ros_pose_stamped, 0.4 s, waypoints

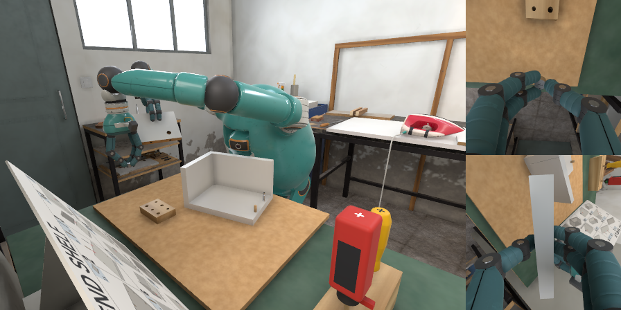R 460 -56 242, 12 70 -70, 7 70 71, 12, tips 0 -14 145, 12 15 146, -12 15 147. L 595 37 146, 0 0 -100, 98 18 0, 3, tips 0 10 146, 12 -12 147, -12 -10 147. Base. Camera 756 781 391, -57 -76 -32, -79 61 -3
right_pose: {position: {x: 0.4602, y: -0.0557, z: 0.2417}, orientation: {x: 0.057, y: 0.921, z: 0.383, w: 0.041}}
right_gripper: {position: 0.0118}
right_thumb: {thumb_x: 0.0000, thumb_y: -0.0140, thumb_z: 0.1451}
right_index: {index_x: 0.0115, index_y: 0.0150, index_z: 0.1461}
right_middle: {middle_x: -0.0115, middle_y: 0.0147, middle_z: 0.1465}
left_pose: {position: {x: 0.5945, y: 0.0368, z: 0.1460}, orientation: {x: 0.641, y: 0.767, z: -0.001, w: 0.001}}
left_gripper: {position: 0.0034}
left_thumb: {thumb_x: 0.0000, thumb_y: 0.0098, thumb_z: 0.1455}
left_index: {index_x: 0.0115, index_y: -0.0116, index_z: 0.1467}
left_middle: {middle_x: -0.0115, middle_y: -0.0099, middle_z: 0.1467}
base: {forward: 0.0000, left: 0.0000, turn_left: 0.000}

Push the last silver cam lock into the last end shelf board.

right_pose: {position: {x: 0.4601, y: -0.0559, z: 0.2425}, orientation: {x: 0.057, y: 0.921, z: 0.384, w: 0.042}}
right_gripper: {position: 0.0000}
right_thumb: {thumb_x: 0.0000, thumb_y: 0.0100, thumb_z: 0.1321}
right_index: {index_x: 0.0115, index_y: -0.0049, index_z: 0.1371}
right_middle: {middle_x: -0.0115, middle_y: -0.0072, middle_z: 0.1365}
left_pose: {position: {x: 0.5944, y: 0.0370, z: 0.1456}, orientation: {x: 0.641, y: 0.767, z: -0.001, w: 0.000}}
left_gripper: {position: 0.0000}
left_thumb: {thumb_x: 0.0000, thumb_y: 0.0058, thumb_z: 0.1440}
left_index: {index_x: 0.0115, index_y: -0.0070, index_z: 0.1453}
left_middle: {middle_x: -0.0115, middle_y: -0.0070, middle_z: 0.1458}
base: {forward: -0.0021, left: 0.0020, turn_left: 0.027}
